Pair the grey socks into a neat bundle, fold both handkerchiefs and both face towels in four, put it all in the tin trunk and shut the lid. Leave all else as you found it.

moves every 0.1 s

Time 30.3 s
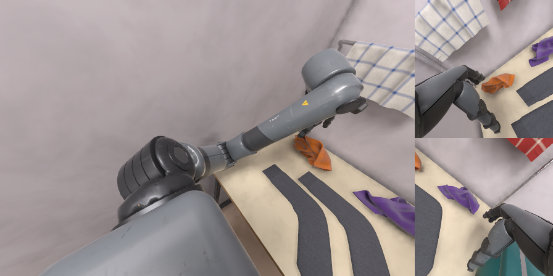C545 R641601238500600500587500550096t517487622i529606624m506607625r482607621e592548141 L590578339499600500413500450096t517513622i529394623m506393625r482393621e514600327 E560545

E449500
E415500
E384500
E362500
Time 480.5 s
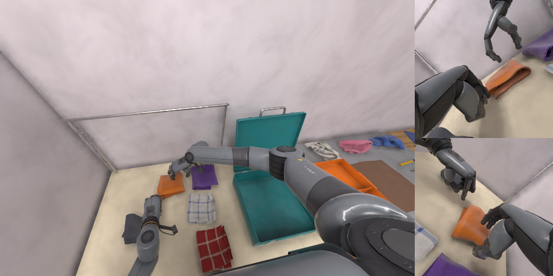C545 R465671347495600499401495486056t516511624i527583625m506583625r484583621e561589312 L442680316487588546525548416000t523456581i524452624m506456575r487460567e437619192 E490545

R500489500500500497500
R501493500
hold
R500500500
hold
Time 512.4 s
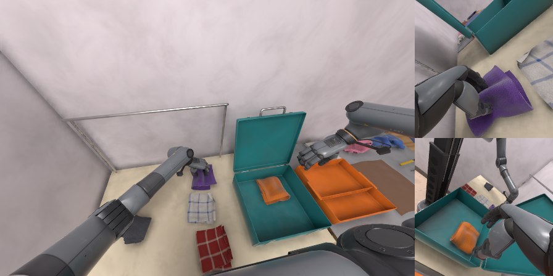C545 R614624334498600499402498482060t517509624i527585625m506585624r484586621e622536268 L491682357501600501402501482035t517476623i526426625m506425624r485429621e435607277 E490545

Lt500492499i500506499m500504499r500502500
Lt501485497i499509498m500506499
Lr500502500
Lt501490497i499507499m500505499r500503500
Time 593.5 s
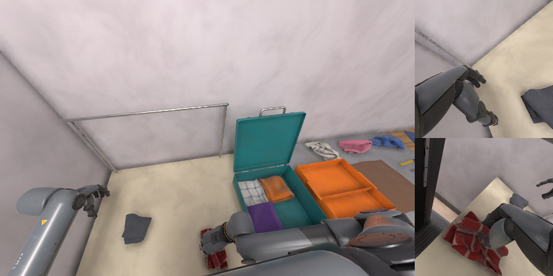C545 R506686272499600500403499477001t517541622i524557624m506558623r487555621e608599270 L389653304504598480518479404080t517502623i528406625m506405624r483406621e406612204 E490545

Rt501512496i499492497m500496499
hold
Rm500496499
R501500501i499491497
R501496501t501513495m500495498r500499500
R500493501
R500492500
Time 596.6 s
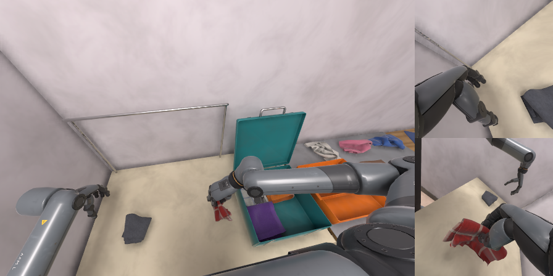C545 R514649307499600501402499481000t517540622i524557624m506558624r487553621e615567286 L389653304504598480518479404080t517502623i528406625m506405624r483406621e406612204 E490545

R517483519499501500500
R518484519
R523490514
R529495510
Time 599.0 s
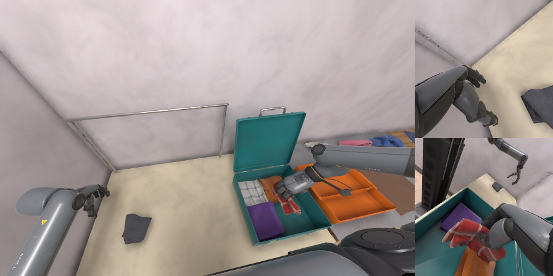C545 R588652313499600500402499482000t517540622i524557624m506558624r487553621e623538265 L389653304504598480518479404080t517502623i528406625m506405624r483406621e407612204 E490545

R527511489
R526511489
R521516489
R517521489
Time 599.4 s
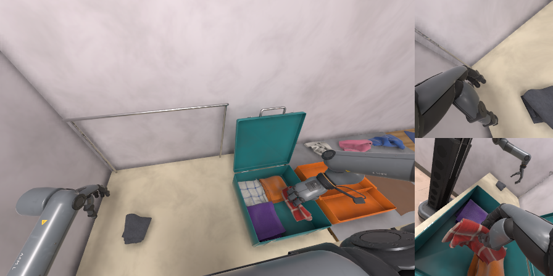C545 R600658307499600500402499482000t517540622i524557624m506558624r487553621e624539265 L389653304504598480518479404080t517502623i528406625m506405624r483406621e406612204 E490545

R515523489
R513521490
R508513494
R503505498
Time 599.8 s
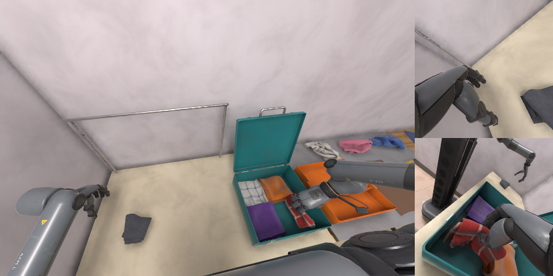C545 R605667303499600500402499482000t517540622i524557624m506558624r487553621e624545266 L389653304504598480518479404080t517502623i528406625m506405624r483406621e406612203 E490545

hold
hold
hold
hold
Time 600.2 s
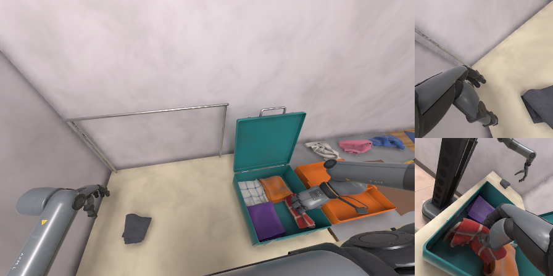C545 R606667303499600500402499482000t517540622i524557624m506558624r487553621e625545266 L389653304504598480518479404080t517502623i528406625m506405624r483406621e407612204 E490545

hold
hold
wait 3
R500507500
R499514499
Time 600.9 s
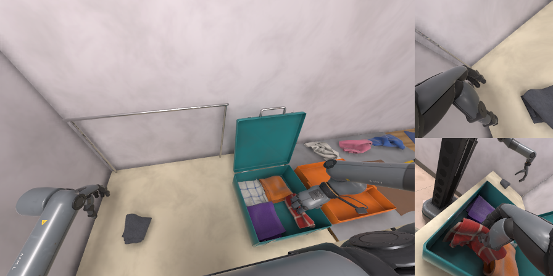C545 R606668303499600500402499482000t517540622i524557624m506558624r487553621e625546266 L389653304504598480518479404080t517502623i528406625m506405624r483406621e407612204 E490545

R499517499e499512508
R499517499e499512507
R497513501501500500500
R495510499
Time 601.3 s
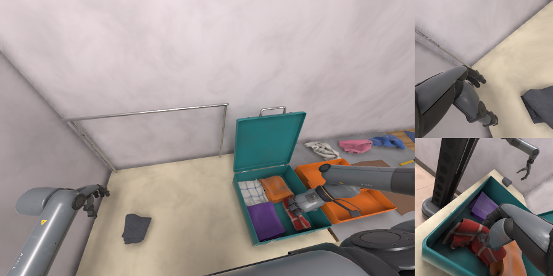C545 R605675303499600500402499482000t517540622i524557624m506558624r487553621e624551268 L389653304504598480518479404080t517502623i528406625m506405624r483406621e406612203 E490545

R495507498
R495507498
R494507499
R494508499
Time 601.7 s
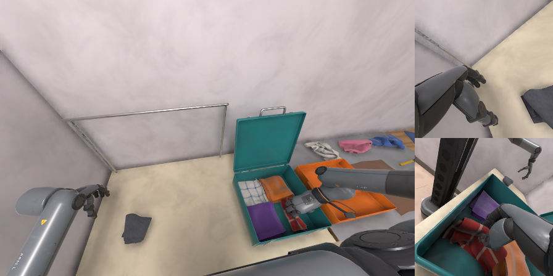C545 R603678303499600500402499482000t517540622i524557624m506558624r487553621e624553269 L389653304504598480518479404080t517502623i528406625m506405624r483406621e406612204 E490545

R496509499
R499509500
R499509500
R499509500r500499500
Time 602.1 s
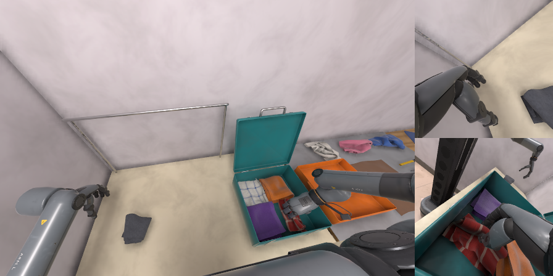C545 R601682302499600500402499482000t517540622i524557624m506557624r487553621e624557270 L389653304504598480518479404080t517502623i528406625m506405624r483406621e406612204 E490545

R500508500
R500506500
R500505500
R500504500
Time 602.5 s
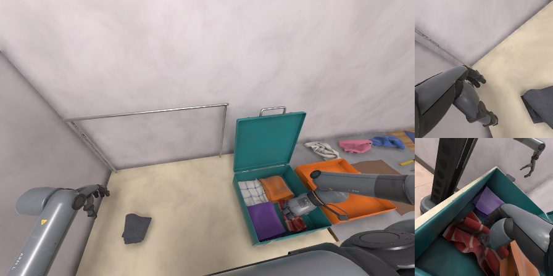C545 R601685302499600500402499482000t517540622i524557624m506557624r487552621e624559270 L389653304504598480518479404080t517502623i528406625m506405624r483406621e406612204 E490545

hold
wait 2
Rt501508497i500494498m500498499r500502500
R501502500500500501500t500499500i500500499m500502500r499507500
Rt500493501i500503500m500504501r499507500
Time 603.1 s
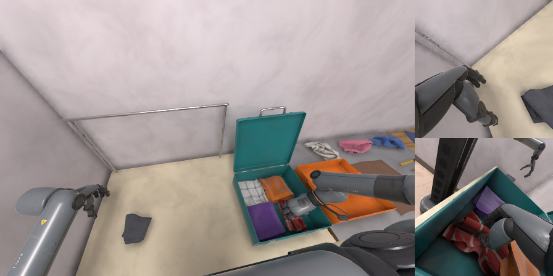C545 R602685303498600500402498482001t517540622i524558624m506558624r487555621e624560270 L389653304504598480518479404080t517502623i528406625m506405624r483406621e407612204 E490545

R501501499499500501500t500488502i501508501m500508501r499510500
R501501500t500490502i501506501m500505501r500505500
Rt500486501i501510500m500509500r499508500
Rt500487500i501508500m500508500
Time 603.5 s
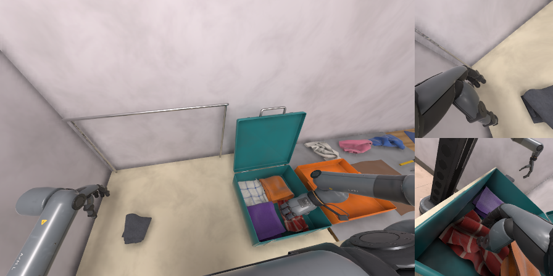C545 R602685303497600500402497482018t517531623i525565625m506565624r486564621e624560271 L389653304504598480518479404080t517502623i528406625m506405624r483406621e407612204 E490545

Rt499488500i500505500m500505500
Rt499490500r500503500
Rt500492500r500503500
Rt500491500i500503500m500503500r500505500
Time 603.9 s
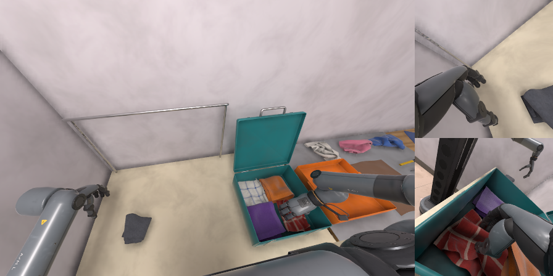C545 R602685303498600500402497482034t517520623i526570625m506570624r485569621e624560271 L389653304504598480518479404080t517502623i528406625m506405624r483406621e407612204 E490545

hold
Rt500493500i500505500m500505500r500505500
hold
Rt500494501i500505500m500505500r500504500
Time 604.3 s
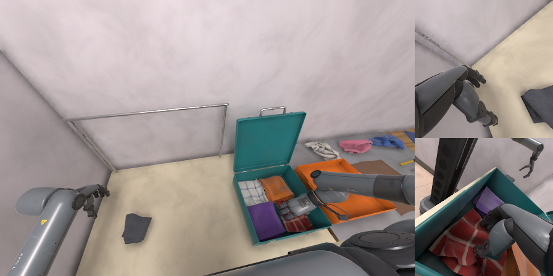C545 R602685303498600500402498482046t517513623i526575625m506575624r485575621e624560271 L389653304504598480518479404080t517502623i528406625m506405624r483406621e407612204 E490545

R501502500i501505500r500504500
Rt500496501i501506500m500504500r500504500
R502502500t500496500m500504500r500504500
Rt501495500i500503500m500504500r500504500
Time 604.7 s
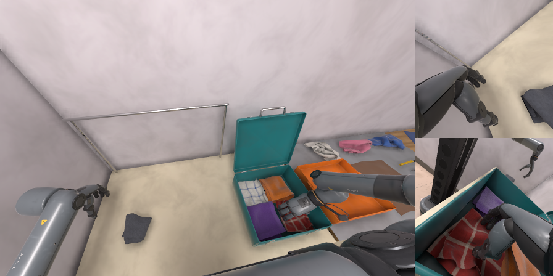C545 R602685303498600500402498482055t516509624i527581625m506580624r484580621e624560271 L389653304504598480518479404080t517502623i528406625m506405624r483406621e407612204 E490545

Rt501495500i500503500m500504500r500504500
hold
hold
Rt500499500
Ri500499500r500499500
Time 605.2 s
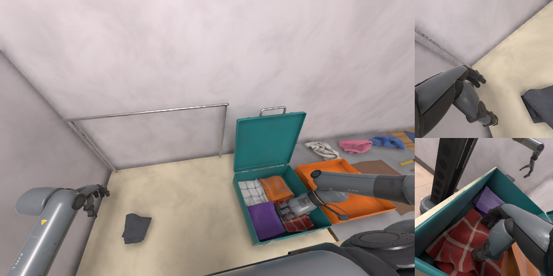C545 R602685303498600500402498482061t517506624i527584625m506583624r484584621e624560271 L389653304504598480518479404080t517502623i528406625m506405624r483406621e407612204 E490545

Rt500506500i500497500m500499500r501494500
Rt500508500i500496500m500498500
Rt500506500i500498500m500499500r500498500
Rt500501500i500503500m500502500r500504500
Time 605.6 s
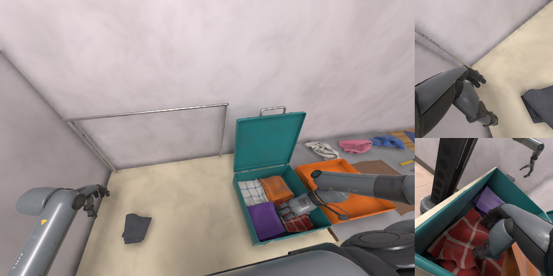C545 R602685303498600500402498482055t516510623i527581625m506582624r485579621e624560271 L389653304504598480518479404080t517502623i528406625m506405624r483406621e407612204 E490545

Rt500498500i501505500m500504500r499507500
Rr499506500
Rt501498500i500503500
Rt501497500i500502500m500502500r500502500
Rt501495500i500503500m500503500r500503500
